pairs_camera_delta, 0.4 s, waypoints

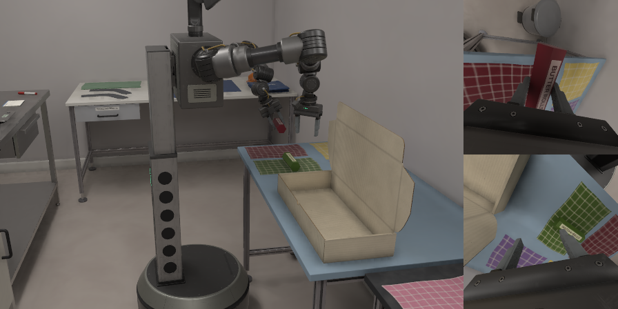R 317 -96 1953, 0 94 34, -84 -18 51, 74. L 240 -155 2380, 47 83 30, 88 -47 -8, 42. Base. Camera 776, -1 -94 -34

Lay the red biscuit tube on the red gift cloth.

R: position x=+20 y=+27 z=+42 rotation rx=+0.9 ry=-14.5 rz=-5.6 grip=-11 | L: position x=+0 y=+45 z=-37 rotation rx=+0.0 ry=-1.7 rz=-0.5 grip=-4 | base forward=+0 left=+0 turn_left=+0.0
